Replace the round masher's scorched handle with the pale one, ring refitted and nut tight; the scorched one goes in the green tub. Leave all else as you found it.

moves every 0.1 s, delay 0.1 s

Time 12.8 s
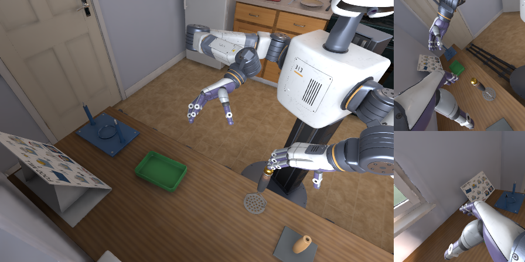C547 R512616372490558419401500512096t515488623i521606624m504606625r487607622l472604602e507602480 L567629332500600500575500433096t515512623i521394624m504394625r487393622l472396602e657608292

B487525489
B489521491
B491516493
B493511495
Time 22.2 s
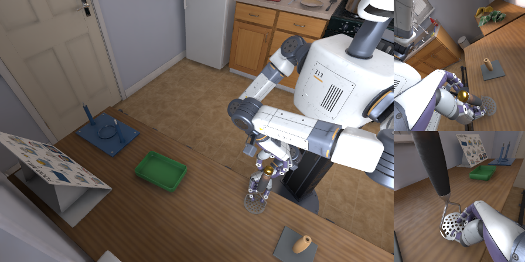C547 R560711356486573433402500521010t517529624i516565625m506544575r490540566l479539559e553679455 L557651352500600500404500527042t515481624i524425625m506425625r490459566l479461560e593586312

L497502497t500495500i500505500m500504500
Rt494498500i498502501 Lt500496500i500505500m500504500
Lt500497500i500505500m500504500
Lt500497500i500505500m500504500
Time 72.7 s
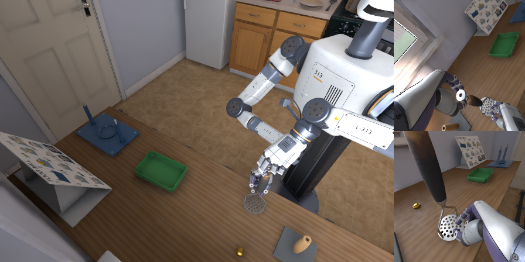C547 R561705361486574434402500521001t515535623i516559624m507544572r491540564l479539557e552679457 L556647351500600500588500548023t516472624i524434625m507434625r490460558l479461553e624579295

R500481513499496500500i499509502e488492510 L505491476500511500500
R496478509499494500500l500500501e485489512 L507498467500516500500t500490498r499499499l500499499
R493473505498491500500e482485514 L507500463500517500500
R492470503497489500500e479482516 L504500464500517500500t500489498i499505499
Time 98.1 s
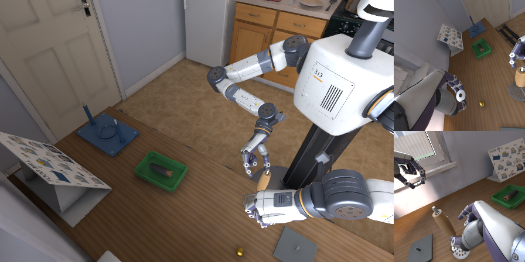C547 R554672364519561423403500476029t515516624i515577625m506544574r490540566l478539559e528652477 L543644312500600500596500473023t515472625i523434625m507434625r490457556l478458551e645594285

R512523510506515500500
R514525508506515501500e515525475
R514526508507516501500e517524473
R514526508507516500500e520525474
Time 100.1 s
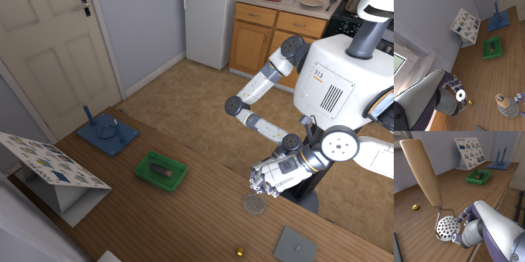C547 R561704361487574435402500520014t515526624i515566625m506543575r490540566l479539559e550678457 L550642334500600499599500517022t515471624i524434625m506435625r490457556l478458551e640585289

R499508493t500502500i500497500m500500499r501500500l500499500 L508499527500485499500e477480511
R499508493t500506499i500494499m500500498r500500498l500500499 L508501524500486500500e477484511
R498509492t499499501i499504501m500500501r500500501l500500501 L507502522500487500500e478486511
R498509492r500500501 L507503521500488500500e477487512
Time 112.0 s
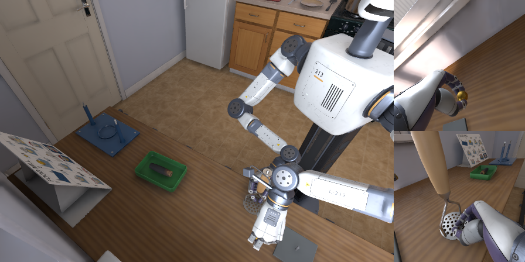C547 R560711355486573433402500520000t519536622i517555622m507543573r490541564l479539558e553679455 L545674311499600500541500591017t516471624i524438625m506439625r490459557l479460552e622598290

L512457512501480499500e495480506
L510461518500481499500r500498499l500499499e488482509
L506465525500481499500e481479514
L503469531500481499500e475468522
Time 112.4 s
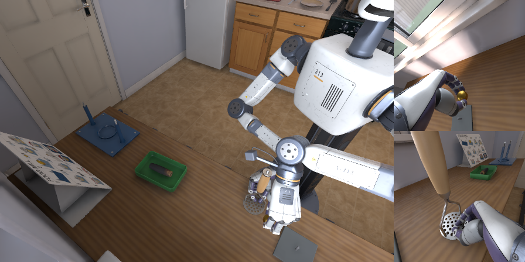C547 R560711355486573433402500520000t519536622i517555622m507543573r490541564l479539558e553679455 L551656317499600500514500599017t516471624i524438625m506439625r490457556l478458551e618589294

L501472537500480499500e472457531
L500475540500480499500e471453539
L499478540500482499500e475457541
L499482538501483499500e479463541
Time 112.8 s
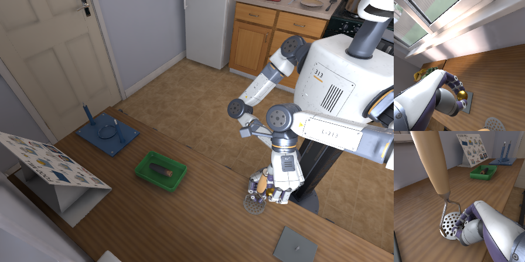C547 R560711355486573433402500520000t519536622i517555622m507543573r490541564l479539558e553679454 L552644333499600500485500599017t516471624i524438625m506439625r490457556l478458551e607571309

L502490532501485500500e485471536
L505497526500488500500e489478529
L507502523500490499500e491483525
L507504520501491499500e492490519
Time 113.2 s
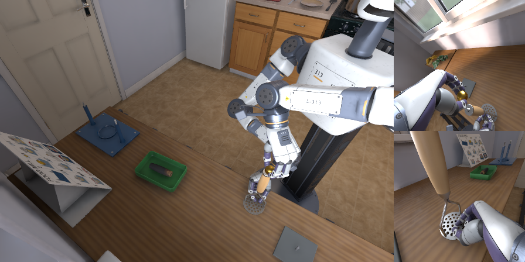C547 R560711355486573433402500520000t519536622i517555622m507543573r490541564l479539558e553679455 L555640347499600500466500594017t516471624i524438625m506439625r490457556l478458551e602560322

L504504511501494500500
L501502503
hold
hold
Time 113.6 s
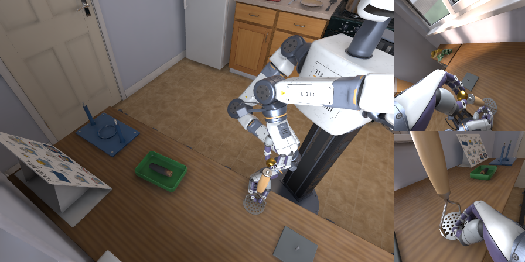C547 R560711355486573433402500520000t519536622i517555622m507543573r490541564l479539558e553679455 L557641352499600500459499591017t516471624i524438625m506439625r490457556l478458551e601559325

hold
L498503498
L499505498t501474490m500516492
L499507498
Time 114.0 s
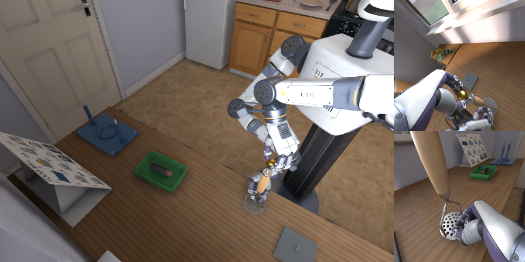C547 R560711355486573433402500520000t519536622i517555622m507543573r490541564l479539558e553679455 L557642351499600500459499591017t516471624i524438625m506439625r490457556l478458551e601560324

L499507499
L499506499
L499506499
L499506498
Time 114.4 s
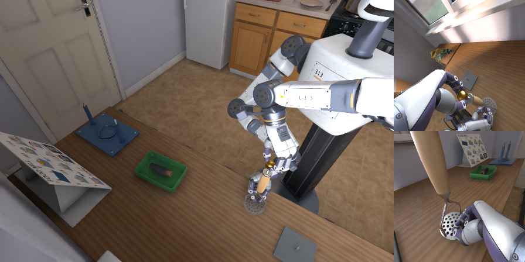C547 R560711355486573433402500520000t519536622i517555622m507543573r490541564l479539558e553679455 L557644351499600500459499591017t516471624i524438625m507439625r490457556l478458551e600561324

L499507498
L499507498
L499506499
L499506499
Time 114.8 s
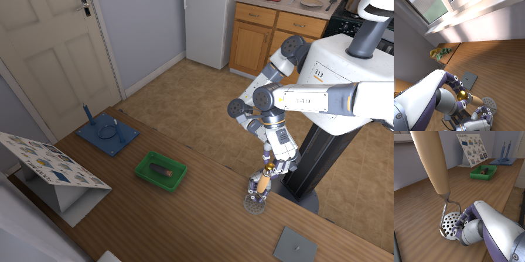C547 R560711355486573433402500520000t519536622i517555622m507543573r490541564l479539558e553679455 L557647351499600500459499591017t516471624i524438625m507439625r490457556l478458551e599562324

L499506499
L499507499
L499507499
L499506499
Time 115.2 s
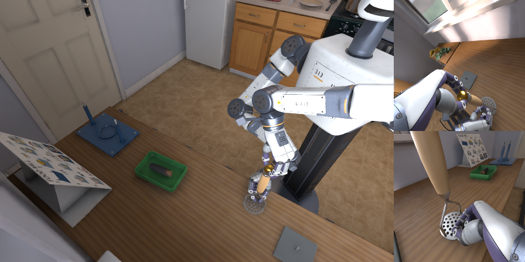C547 R560711355486573433402500520000t519536622i517555622m507543573r490541564l479539558e553679455 L557650351499600500459499591017t516471624i524438625m507439625r490457556l478458551e598563324

L499504499
L499503499
hold
hold
L498502499500523500500
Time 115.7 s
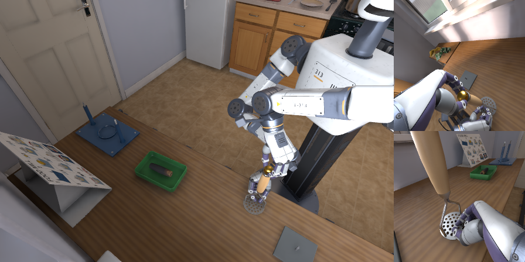C547 R560711355486573433402500520000t519536622i517555622m507543573r490541564l479539558e553679455 L557650351499600500459500591018t516472624i524439625m507439625r490457556l478458551e597564324

L498502499500545500500e517494488
L499502499501554500500
L499502499501555500500e530498475
L499502499500556500500
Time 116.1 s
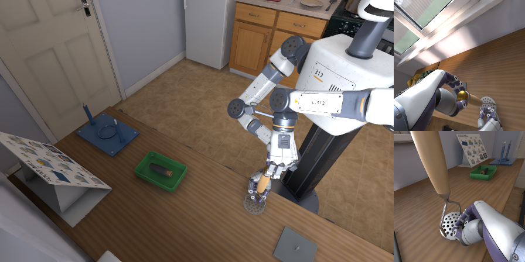C547 R560711355486573433402500520000t519536622i517555622m507543573r490541564l479539558e553679455 L557650351500600500530500595018t516472624i524439625m507439625r490457556l478458551e606562316

L499502500500556500500e541508465
L500502500501556500500
L500502500501556500500e550521462
L500502499501552500500
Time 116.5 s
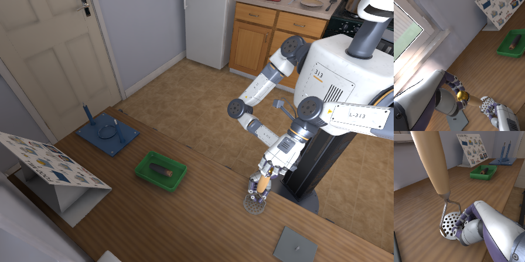C547 R560711355486573433402500520000t519536622i517555622m507543573r490541564l479539558e553679455 L556650351501600500590499543018t516471624i524439625m507439625r490457556l478458551e625568301

L500502500500548500500e540520476
L500502499501543500500
L501502499501539500500
L500502499501535500500
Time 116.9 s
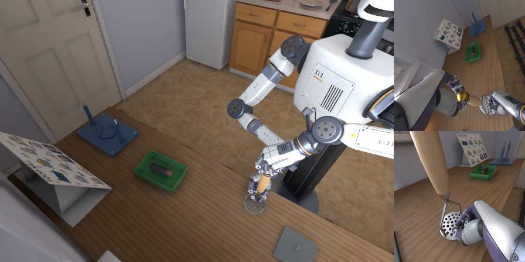C547 R560711355486573433402500520000t519536622i517554622m507543573r490541564l479539558e553679455 L557650351500600499597499474018t516471624i524439625m507439625r490457556l478458551e638575293

L499502499501534500500e508526487
L499502499501534500500e503540484
L500502498501536500500e497545486
L500502498501537499500e490543490
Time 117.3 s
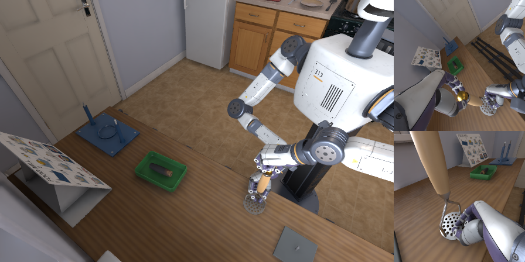C547 R560711355486573433402500520000t519536622i517554622m507543573r490541564l479539558e553679455 L556650351500600499576500435018t516471624i524439625m507439625r490457556l478458551e639589287

L500502498500542499500e481543494
L500502498500548499500
L500502498500552499500
L499503499500554499500
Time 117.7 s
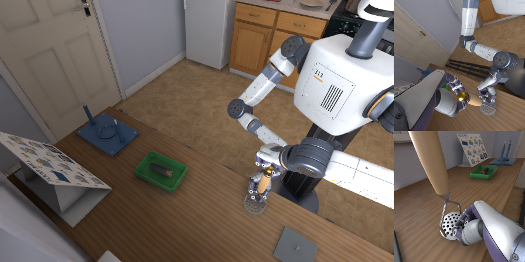C547 R560711355486573433402500520000t519536622i517554622m507543573r490541564l479539558e553679454 L557650351500600499518499402018t516471624i524439625m507439625r490457556l478458551e628602287

R499510501 L499503499500555499500
L499502498500555499500e454503519
L499502498499555499500e457494522
L499502498498555500500t502473491m498517491
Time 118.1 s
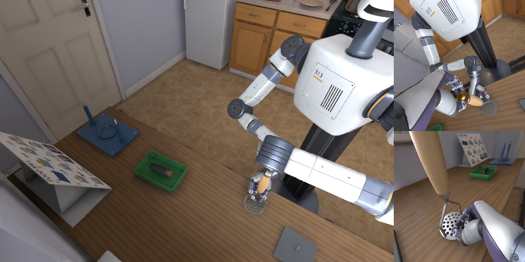C547 R560711355486573433402500520000t519536622i517554622m507543573r490541564l479539558e553679454 L557650351499600501440500420018t515471624i524439625m507439625r490457556l478458551e609604295

L499502498498555500500e463492525
L499502498499555500500e469476526
L498502499499556500500e474460529
L498502499499551500500e482454529
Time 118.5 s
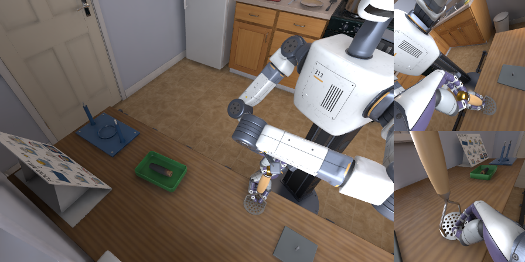C547 R560711355486573433402500520000t519536622i517555622m507543573r490541564l479539558e553679454 L557651351499600501401499489017t517471624i524439625m504440624r490457556l478458551e596595306

L499502499499532499500e490469520
hold
L498502498500502500500
hold
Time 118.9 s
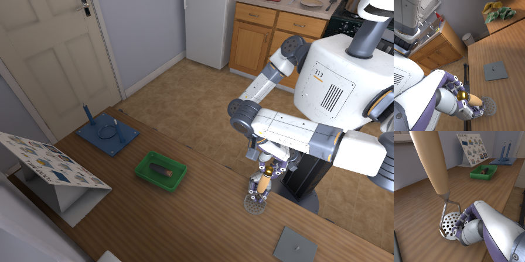C547 R560711355486573433402500520000t519536622i517555622m507543573r490541564l479539558e553679454 L557651351500600500402500518016t517471624i524439625m504441624r490457556l478458551e594587311

Lt499473490
Lt499480493i498509497m501512494
L498502499500499500500t500493498i499503499m501504498
L498502499500497500500t500501500i500499500m500499500
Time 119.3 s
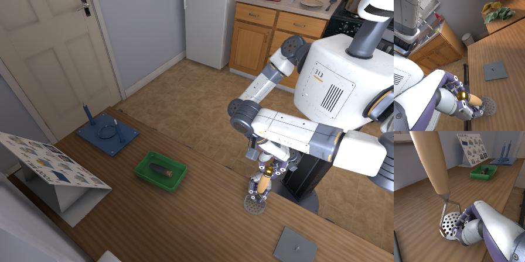C547 R560711355486573433402500520000t519536622i517555622m507543573r490541564l479539558e553679454 L557651351500600500402500518017t517472624i524438625m504441624r490457556l478458551e594587311

L498502499500490500500t500503500i500497500m499497500
L498502499500480501500t500505500i500495500m499495500
L499502498500465501500t499506500i500492500m501490500r500502504l500502504e512500489
L499501498500452500500t499503500m502492501l500501503
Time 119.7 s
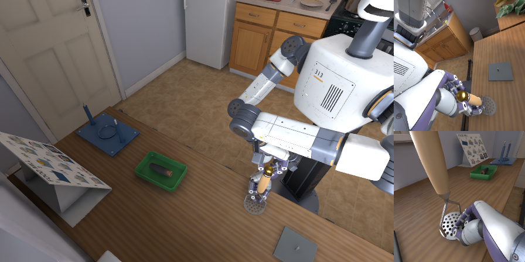C547 R560711355486573433402500520000t519536622i517554622m507543573r490541564l479539558e553679454 L557651351499600499402499479032t516478624i524431625m504432625r490458558l478459553e596588309

L499500498500445500500t499501500i500497500m502495501r500502507l501502506e526500479
L499500499501444500500m502499500r500500504l500500503
L499500499501444500500t499499500m501500500r500500504l500500503e539498475
L499501499501443500500l500500502
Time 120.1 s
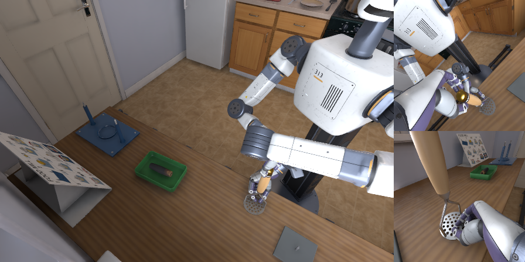C547 R560711355486573433402500520000t519536622i517554622m507543573r490541564l479539558e553679455 L557651351500600499441499419034t515478624i524429625m506429625r490459563l478460557e609588299

L499500499500444501500r500500502e547504476
L499500499500444501500
L499500499501445501500r500501501l501500501e546492487
L499500499501445501500r500501501
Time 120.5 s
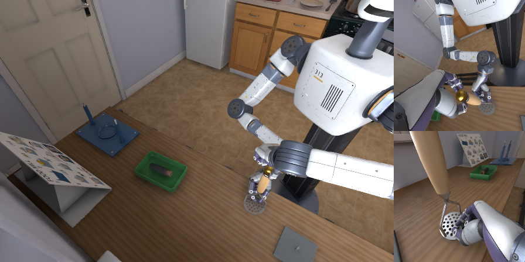C547 R560711355486573433402500520000t519536622i517555622m507543573r490541564l479539558e553679455 L557651351501600499519498402033t515477624i524429625m506429625r490459565l478460559e628587291

L499500500501450501500l500501501e534474501
L499499500501456501500l500501501
L499499500500462501500e513457518
L499500500500468501500
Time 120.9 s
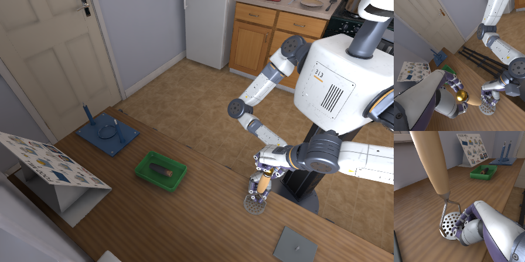C547 R560711355486573433402500520000t519536622i517555622m507543573r490541564l479539558e553679455 L557651351501600500576499435033t515477624i524429625m506429625r490460566l478461560e638573294

L499501500500474500500e498459526
L499501499500476499500e497473519
L499501499500477499500e497487510
L500501499500474500500e497501499
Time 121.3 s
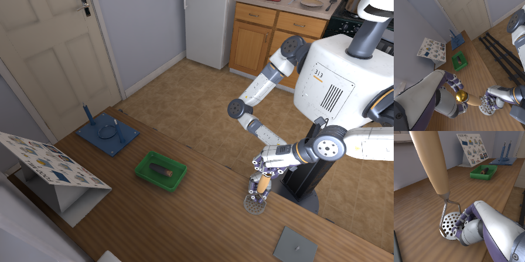C547 R560711355486573433402500520000t519536622i517555622m507543573r490541564l479539558e553679454 L557651351501600500594499467033t515477624i524429625m506429625r490460566l479461560e637561302

L499501499500469500500e493513491
L497500499500466501500e487520489
L497500499500462501500e478521492
L498501499500453500500e464515501
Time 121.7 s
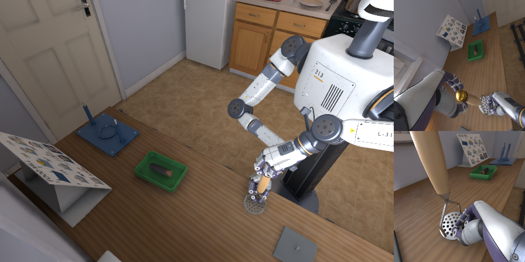C547 R560711355486573433402500520000t519536622i517555622m507543573r490541564l479539558e553679455 L557651351500600500599500516033t515477624i524429625m506429625r490460566l479461560e632568298

L498501499500447500500
L498501500500444499500
L498501500500445499500e451485537
L499502500500444499500
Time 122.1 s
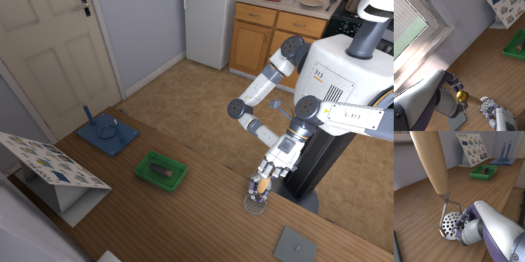C547 R560711355486573433402500520000t519536622i517554622m507543573r490541564l479539558e553679454 L557651351500600501557500582033t515477624i524429625m506429625r490460566l479461560e612566309

L500501499500443499500e461495534
L500502499500443499500e469495532
L499501500500449499500
L499501500500463499500e485501515
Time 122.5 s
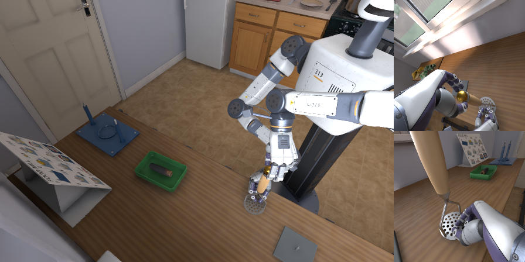C547 R560711355486573433402500520000t519536622i517554622m507543573r490541564l479539558e553679454 L557651351499600500481500598033t515477624i524429625m506429625r490460566l479461560e599564321

L499501499501478499500
L499501499501490499500
hold
hold
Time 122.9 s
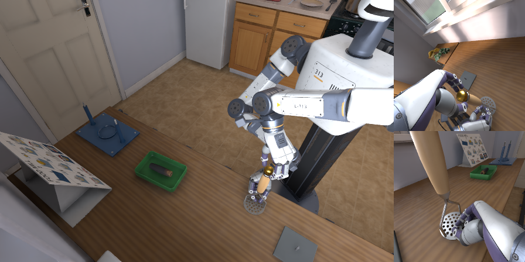C547 R560711355486573433402500520000t519536622i517555622m507543573r490541564l479539558e553679455 L557651351500600500461500592033t515477624i524429625m506429625r490460566l479461560e597565323

Lt500496500i500503500m500504500
Lt500495500i500504500m500505500
Lt500495500i500504500m500505500
Lt500496500i500504500m500505500
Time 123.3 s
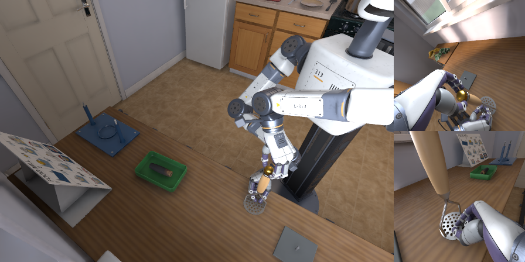C547 R560711355486573433402500520000t519536622i517554622m507543573r490541564l479539558e553679455 L557651351500600500461500592025t515473624i524433625m506434625r490460566l479461560e597565323

Lt500498500i500504500m500505500
Lt500501500i500504500m500505500
Lt500496499i499501500m500502499
Lt501485496i499505498m500506497r500500498l500500498
Lt502474492i498510497m500510495r500500497l501500497
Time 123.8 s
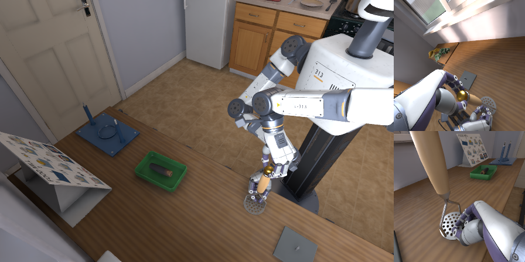C547 R560711355486573433402500520000t519536622i517554622m507543573r490541564l479539558e553679455 L557651351500600500461500592020t515472624i524436625m506437625r490460565l478461559e597565323

Lt503471489i498512496m500513494r500500497
L499501499500502500500i498512496r500500497l501499497
L499501498500518500500i498514496m499514494r500500497
L499501498500540500500r500500497l501500498
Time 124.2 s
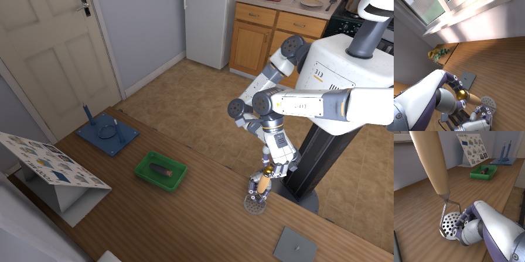C547 R560711355486573433402500520000t519535622i517554622m507543573r490541564l479539558e553679454 L557651351500600500471500596018t515470624i524436625m506438625r490460561l479460555e598564323

L499501498500552500500r500500497l500500498e523494483
L499501498500554500500
L498501498500554500500r500499497l500500498e535501471
L498501499501555500500
